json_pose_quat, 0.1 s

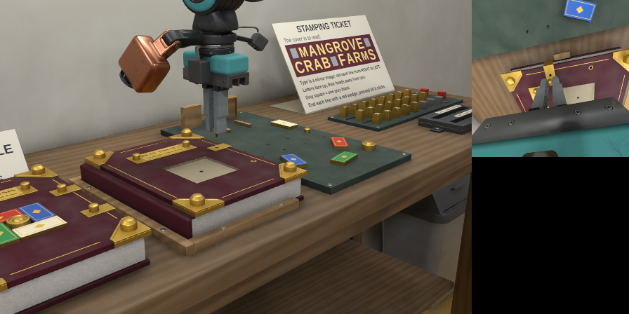R 723 132 76, 0 0 -100, -100 0 0, 10. Base. Camera 78 704 315, 68 -65 -32, -69 -72 -1
{"arm": {"position": [0.723, 0.132, 0.076], "rotation": [0.002, -0.708, 0.706, -0.001], "gripper": 0.010}, "base": [0.000, 0.000, 0.000]}

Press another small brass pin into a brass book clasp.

{"arm": {"position": [0.723, 0.132, 0.077], "gripper": 0.000}}
